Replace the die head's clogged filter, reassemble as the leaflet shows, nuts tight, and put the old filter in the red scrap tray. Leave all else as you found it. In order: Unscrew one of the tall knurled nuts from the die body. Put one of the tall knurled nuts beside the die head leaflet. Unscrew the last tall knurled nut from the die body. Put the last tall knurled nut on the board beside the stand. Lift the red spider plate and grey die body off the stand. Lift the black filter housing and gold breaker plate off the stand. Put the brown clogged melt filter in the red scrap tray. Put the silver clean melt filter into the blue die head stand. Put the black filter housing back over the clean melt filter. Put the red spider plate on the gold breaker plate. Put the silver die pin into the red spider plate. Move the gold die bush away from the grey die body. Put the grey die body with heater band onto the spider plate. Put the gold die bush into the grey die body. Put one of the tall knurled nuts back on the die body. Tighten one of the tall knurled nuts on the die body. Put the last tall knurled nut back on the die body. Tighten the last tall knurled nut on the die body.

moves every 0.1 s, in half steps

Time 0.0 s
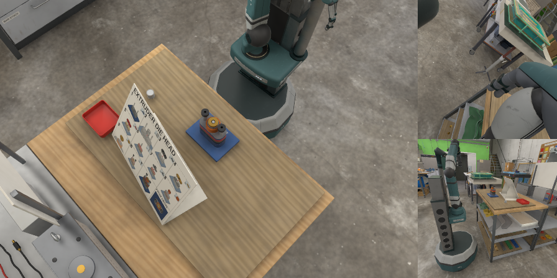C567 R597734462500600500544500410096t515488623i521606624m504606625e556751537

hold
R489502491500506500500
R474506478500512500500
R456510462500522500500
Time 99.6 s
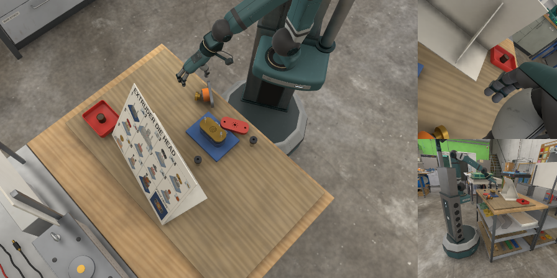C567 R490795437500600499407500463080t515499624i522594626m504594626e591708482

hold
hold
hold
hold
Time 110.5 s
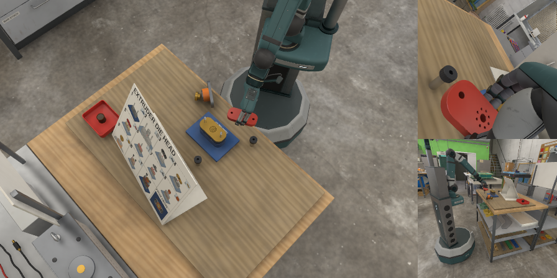C567 R537805401482598491467485407050t515514625i521578626m503579625e587708498

R519474429502516470500
R507492406502516473500
R499508394501512477500
R493518391502510483500
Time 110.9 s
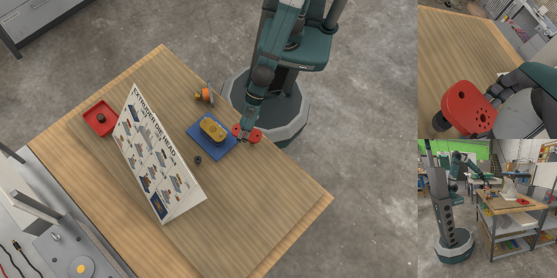C567 R539805381500600494456495410050t515514625i521579626m503579625e581710485

R492526396499510486500
R491534400499508489500
R492542417499506492500
R492546435500504494500
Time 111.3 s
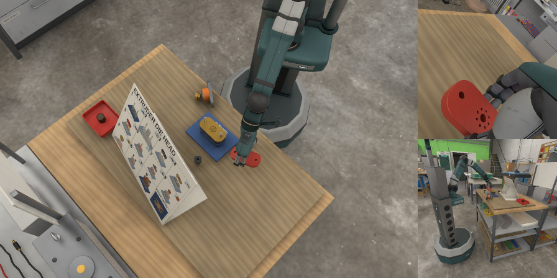C567 R537814362508600495451500413050t515514625i521579626m503579625e574719465

R496540462498502496500
R499528483498502499500
R501512496
hold
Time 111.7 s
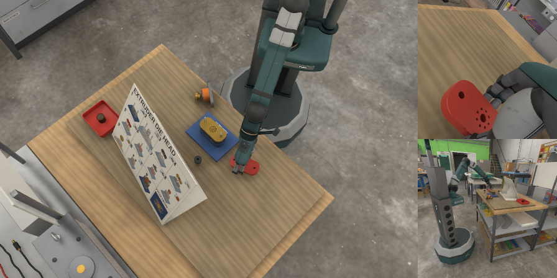C567 R537819358510599495450501414050t515514625i521579626m503579625e571723459

hold
hold
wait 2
R500506500t502531492i500480496m501489497
R500516500t501527494i500482497m501490498
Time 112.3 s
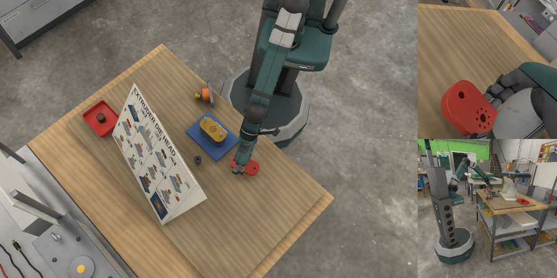C567 R537821358510599495450500413050t515514625i521579626m504579625e571723458

R500520500t501525495i500484497
R502516501t501523496i499485498m500491498
R502512501t501522496i499486498
R503510500t501521496i499487498m500492498
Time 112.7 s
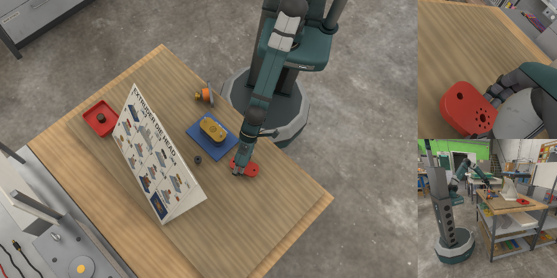C567 R537825358510599495450500413050t515513625i521579626m504579625e571725456

R504508498500498500500
R504508498t501520497
R504506498i500488498
R503506500m501493499
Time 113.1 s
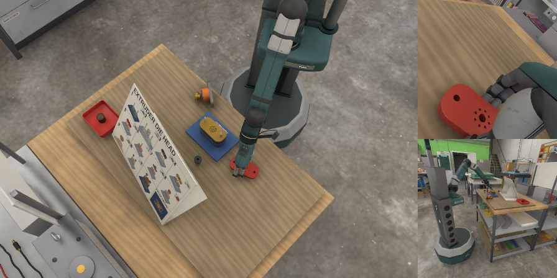C567 R537827358509599495451500413051t515513625i521578626m504579625e570725455

R503502500t501520497
hold
hold
R503486500t502529494i500483497m500490498
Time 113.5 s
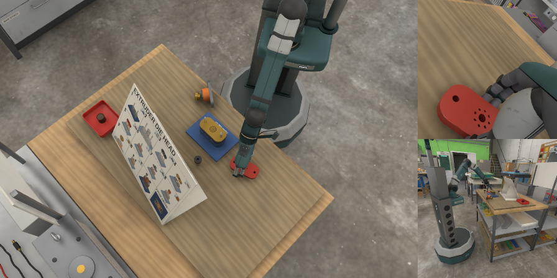C567 R537827358509599495451500413051t515513625i521578626m504579625e570726455

R503474500t503536491i499478495m500488497
R502454501t503536490
R497440503t504537490i499477495m500486497
R489422509500502500500
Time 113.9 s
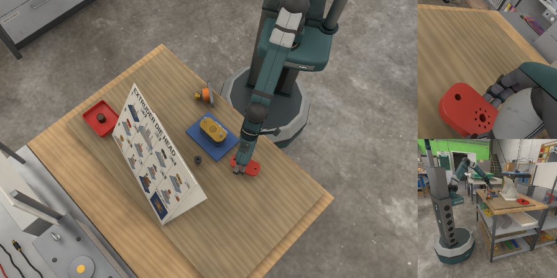C567 R537818358509599495450500413050t515514625i521578626m504579625e572723458

R481408516500504500500
R469404526500508500500
R459408536500510500500
R447418547500512500500
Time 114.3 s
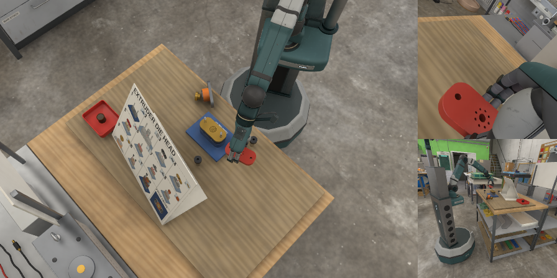C567 R530799364509599494445500416050t516514625i521578626m504579626e573718467

R440430557500514500500
R435446566500516500500
R432460573500518500500
R433480577500518500500
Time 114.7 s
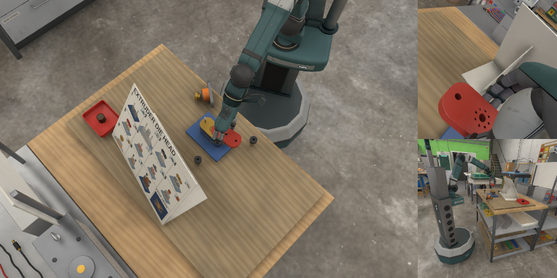C567 R517790378508599493435500424050t516514625i521578626m504579626e574714477

R439496577500518500500
R450512565502514501500
R463522550502510501500
R478526531
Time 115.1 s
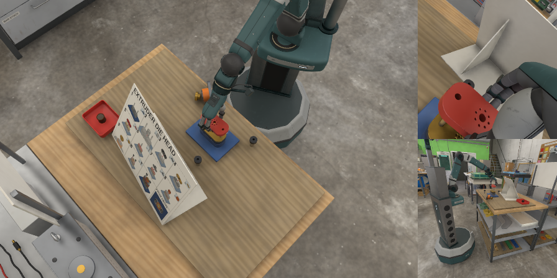C567 R508793390507599492428500430050t516514625i521578626m504579626e573712483

R488522516500504500500
R495512506
R499502502
hold
hold
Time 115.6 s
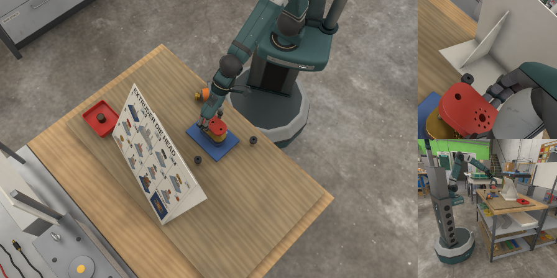C567 R507796391507599492428500431050t516514625i521578626m504579626e573712482

hold
R500496503502496501500
R502498504503494503500
R500500503
R502504501
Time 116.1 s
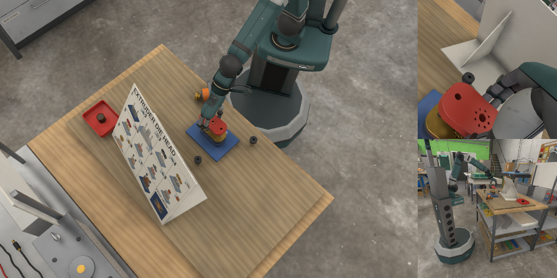C567 R507797391506600494429500429050t516514625i521578626m504579626e573712482

R500508500
R500510500
R499512502t502537490
R500512503
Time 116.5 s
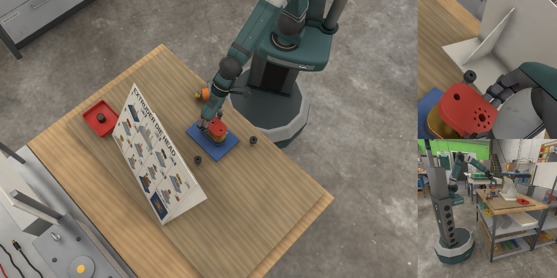C567 R507799391506600494429500429050t516514625i521578626m504578625e572713481

R502508501501500498500
hold
hold
hold
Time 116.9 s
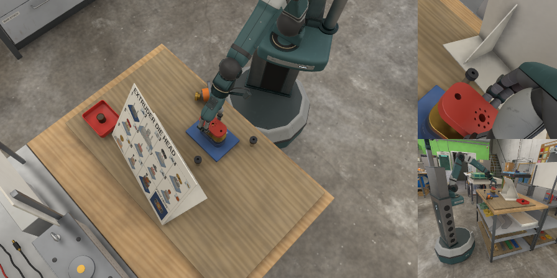C567 R507801391506600494429500429050t516514625i521578626m504579626e572713481

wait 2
R499496504
R499498507
R498500506
R495500503
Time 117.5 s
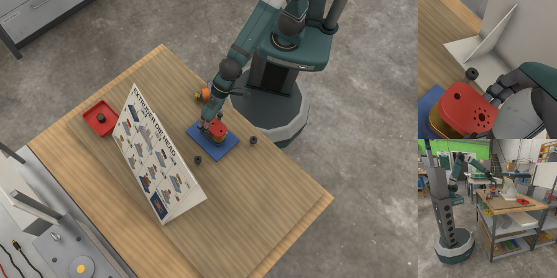C567 R507801392506600494429500429050t517514625i521579626m504579626e572713481

R496500499t500536490m500486496
R498500496
R501500496
R505500497500498500500
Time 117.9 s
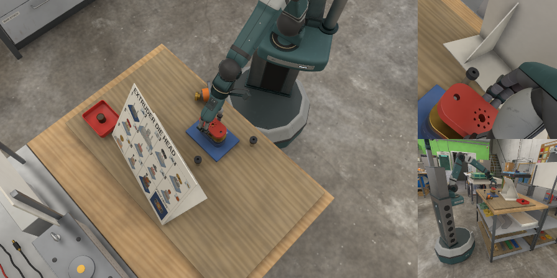C567 R507802391507600494429501429050t516513625i521578626m504578625e571713480

R507498501
R505498504
R501498508
R498498509500502500500
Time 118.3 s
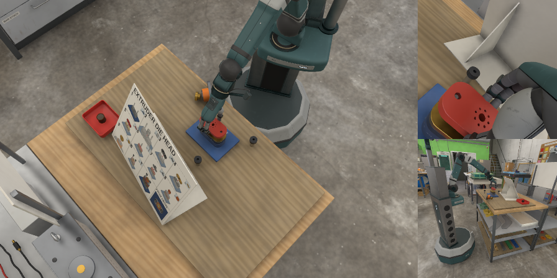C567 R507802392506600494429500429050t516514625i521579626m504579625e571713481

R495498506
R493500502
R496498499500500500500
R497498497
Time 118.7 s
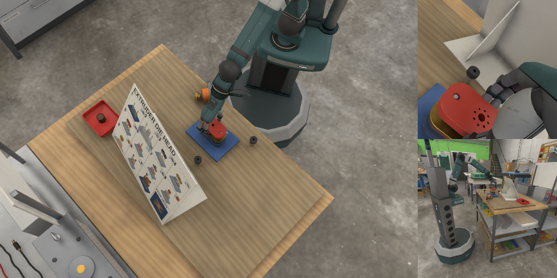C567 R507803391506600494429500429050t517514625i521578626m504578625e571713480

R498502499t498537490
R502504501
hold
hold
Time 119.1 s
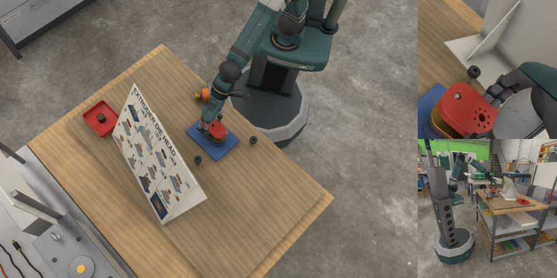C567 R507804391506600494429500429050t516514625i521578626m504578625e571713480

R500508503
R500516503
R500520503
R500526503
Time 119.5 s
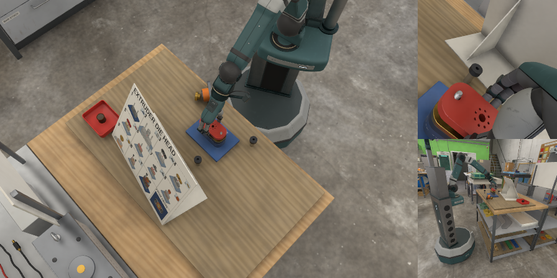C567 R507806391506600494429500429050t516514625i521578626m504578625e570714479

R500516503
R500510503
R499508502
hold
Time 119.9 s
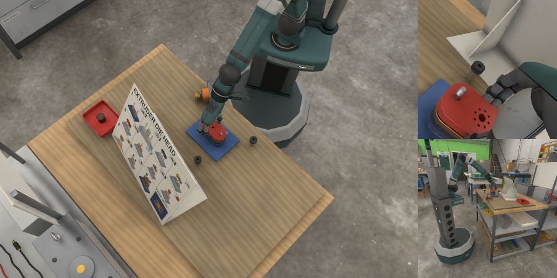C567 R507808391506600494429500429050t516514625i521578626m504578625e570714479

hold
R499504502t499528494i500482497m501490498
R500506503t499510499i500494499m500496499
Rt500499500i500501500m500501500
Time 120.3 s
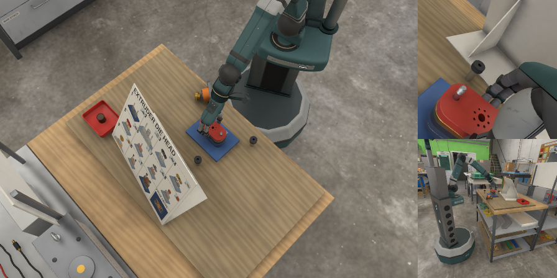C567 R507809391506600494429500429051t516513625i521579626m504579625e569714478

R502500501t500497500i500503500m499503500
R502498501t500495500i499505500m500505500
R500494500t499491499i500510500m500511500
R500482500t499494500i500508500m500508500
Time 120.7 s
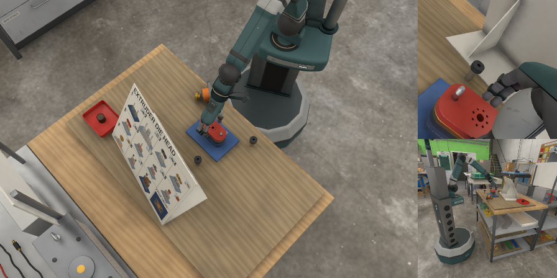C567 R507808392506600494429500429066t516506624i521587626m504587625e570714479

R502468501502498501500t499497500i500503500m500503500
R505460504509490502500t500501500
R506464505516482503500t500502500
R506470505519476506500
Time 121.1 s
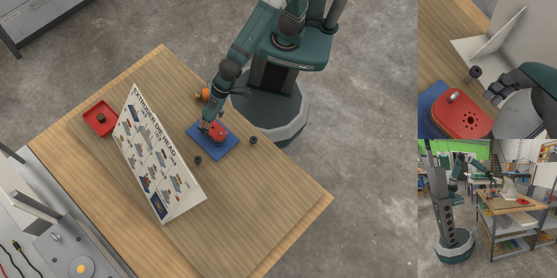C567 R508800393504600502436504423067t515505624i521587626m504588625e571713481

R509478508520472507500
R510480506522470505500
R510480506520470504500
R509482508520472504500
